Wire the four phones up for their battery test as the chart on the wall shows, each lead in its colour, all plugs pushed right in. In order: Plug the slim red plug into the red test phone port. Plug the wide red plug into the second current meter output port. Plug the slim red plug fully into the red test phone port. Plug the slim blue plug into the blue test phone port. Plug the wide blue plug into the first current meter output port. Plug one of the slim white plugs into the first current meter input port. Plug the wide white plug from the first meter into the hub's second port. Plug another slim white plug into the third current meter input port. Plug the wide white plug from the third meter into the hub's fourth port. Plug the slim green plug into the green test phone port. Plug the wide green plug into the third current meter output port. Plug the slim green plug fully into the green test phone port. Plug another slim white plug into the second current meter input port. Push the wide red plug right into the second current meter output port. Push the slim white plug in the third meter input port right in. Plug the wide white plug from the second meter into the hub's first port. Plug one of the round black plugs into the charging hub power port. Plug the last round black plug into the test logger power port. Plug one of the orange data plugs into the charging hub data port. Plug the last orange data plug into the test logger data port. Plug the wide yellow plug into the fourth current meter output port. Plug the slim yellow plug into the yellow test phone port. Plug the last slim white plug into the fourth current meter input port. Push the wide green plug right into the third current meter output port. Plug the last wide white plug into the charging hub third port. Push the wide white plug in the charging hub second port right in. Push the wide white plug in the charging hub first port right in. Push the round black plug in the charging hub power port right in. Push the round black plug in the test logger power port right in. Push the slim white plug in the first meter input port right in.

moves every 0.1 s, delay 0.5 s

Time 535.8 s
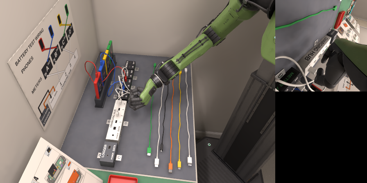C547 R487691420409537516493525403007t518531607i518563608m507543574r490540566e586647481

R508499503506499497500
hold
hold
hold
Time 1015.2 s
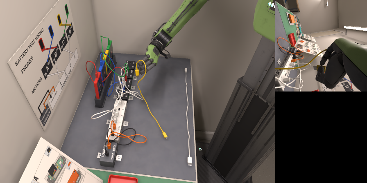C547 R497665433427552456516450415000t518536607i519555608m507545564r490542556e572598494

R498492485506508492500
R499493488506509491500
R499493491506510491500
R500493494507511492500
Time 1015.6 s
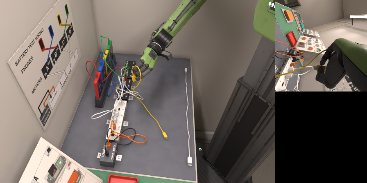C547 R495661421431564465502454411000t518536607i519555608m507545564r490542556e571597495

R500494497507512492500
R501495500507512492500
R502495504507513492500
R503496506507514492500
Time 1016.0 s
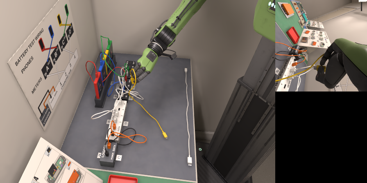C547 R494659415437575480485463408000t518536607i519555608m507545564r490542556e570597495

R503496509507515492500
R504497512507516491500
R504498515507517491500
R504499516507519491500
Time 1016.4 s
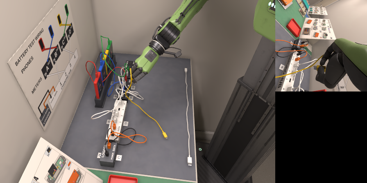C547 R495656415444583499465476409000t518536607i519555608m507545564r490542556e570598494

R505500518507520491500
R507502519507521491500
R507504519506521491500
R507506519506522491500
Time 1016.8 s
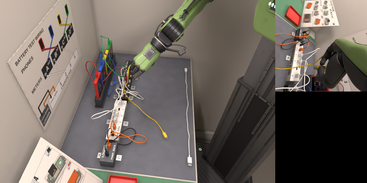C547 R497655420457589519443490418000t518536607i519555608m507545564r490542556e570600492

R507508517506523490500
R507509514505523490500
R506511511504522490500
R504514508504522490500
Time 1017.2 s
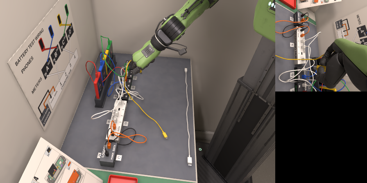C547 R500656429478590537421506439000t518536607i519555608m507545564r490542556e570605488

R502517503503523490500
R500517498502522490500
R496513493500516493500
R493508490499509496500
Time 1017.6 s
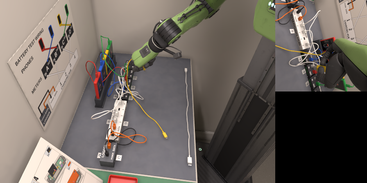C547 R504659436505588546408522469000t518536607i519555608m507545564r490542556e570612481

R495503493499504499500
hold
hold
hold
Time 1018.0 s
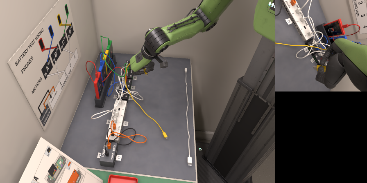C547 R506666436533584543407537500000t518536607i519555608m507545564r490542556e566620469

R500500500500500500500
hold
B500500496
B500500483
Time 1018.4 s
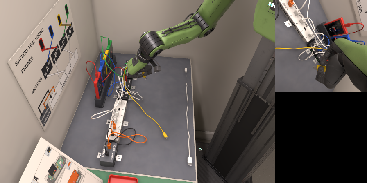C547 R504668434537584540408538505000t518536607i519555608m507545564r490542556e564623463

B500500465
R500500501 B500500449
B500500439
R501500501 B500500435
B500500437
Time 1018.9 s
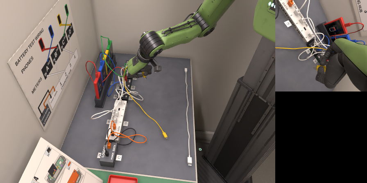C547 R504668434537584540408538505000t518536607i519555608m507545564r490542556e564623463

B500500445
B500500460
B500500478
B496500494
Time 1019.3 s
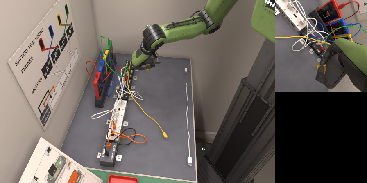C547 R510668449542584535409538517000t518536607i519555608m507545564r490542556e573623469

R498499499 B485500501
R500499499 B469500502
B455500501
B447500501
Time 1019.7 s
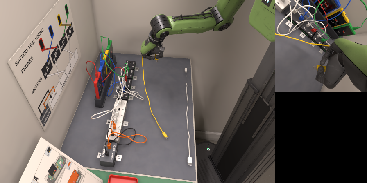C547 R520668465547584527413538532000t518536607i519555608m507545564r490542556e585623475

B445500501
B449500501
B458500501
B472500501
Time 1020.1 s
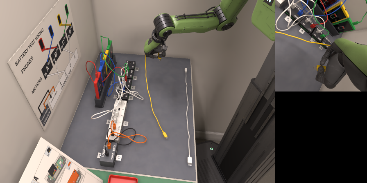C547 R525668466548584527414539533000t518536607i519555608m507545564r490542556e592623476

B488500501
B498500505
B501500513
B501500523
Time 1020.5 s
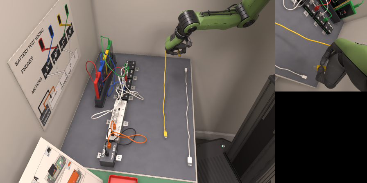C547 R549668472547584527413538532000t518536607i519555608m507545564r490542556e614623482

B500500532
B500500541
B500500549
R498500499 B500500556
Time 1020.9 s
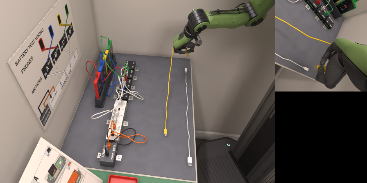C547 R556668473547584527413538532000t518536607i519555608m507545564r490542556e621623483

B500500563
B500500569
B500500574
B500500577
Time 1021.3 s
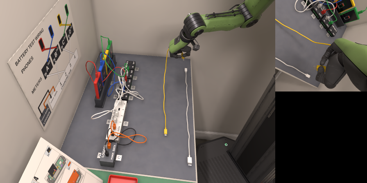C547 R550668465544584531411538524000t518536607i519555608m507545564r490542556e614623480

B500500580
R500500499 B500500582
B500500583
B500500582
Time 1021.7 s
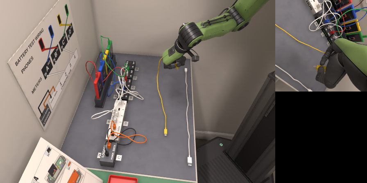C547 R540668446538584539408538507000t518536607i519555608m507545564r490542556e601623473

B500500581
B500500578
B500500575
B500500569
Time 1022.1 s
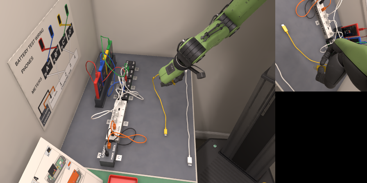C547 R534668419528584546409538485000t518536607i519555608m507545564r490542556e587623460

B500500563
B500500557
R500500501 B500500550
B500500542
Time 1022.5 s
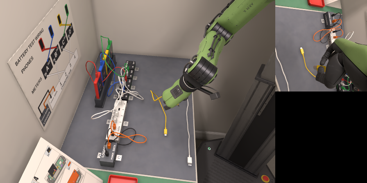C547 R535668392516584552415538464000t518536607i519555608m507545564r490542556e576623444

B500500533
B500500524
B500500514
R500500501
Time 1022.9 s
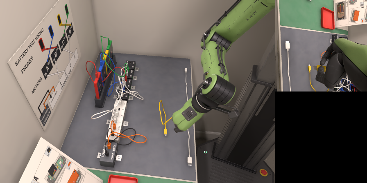C547 R540668371506584554423538448000t518536607i519555608m507545564r490542556e570623429

hold
hold
hold
hold
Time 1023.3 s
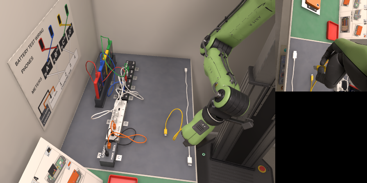C547 R544668360500584554429538441000t518536607i519555608m507545564r490542556e568623422

hold
hold
hold
hold
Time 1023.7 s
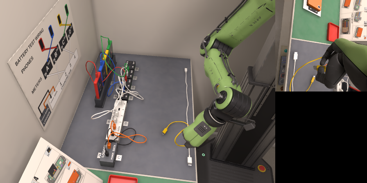C547 R544668359499584554430538440000t518536607i519555608m507545564r490542556e568623421

hold
hold
R495501510502501502500
R490503522505503503500
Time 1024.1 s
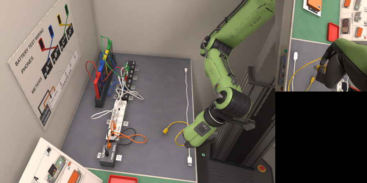C547 R544668359499584554430538440000t518536607i519555608m507545564r490542556e568623421

R485505536507506505500
R481505545508509507500
R479504550509510508500
R479503551509511509500
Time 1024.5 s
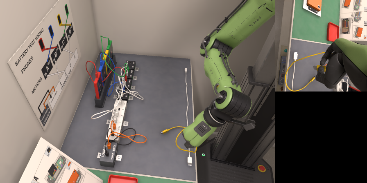C547 R544668359499584554430538440000t518536607i519555608m507545564r490542556e568623421

R479502551508512510500
R478500550508512511500
R477499549508512512500
R477498550508512513500
